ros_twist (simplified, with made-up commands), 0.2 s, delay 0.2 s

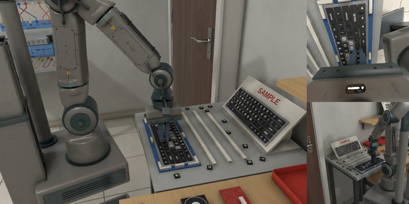R 298 -152 29, 0 0 -100, -97 26 0, 8. Base. Camera -25 -799 518, 37 82 -44, 90 -43 -5

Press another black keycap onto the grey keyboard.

twist: {linear: {x: 0.000, y: 0.001, z: -0.038}, angular: {x: 0.00, y: 0.00, z: 0.00}}
gripper: {position: 0.008}
cmd_vel: {linear: {x: 0.000, y: 0.000}, angular: {z: 0.00}}
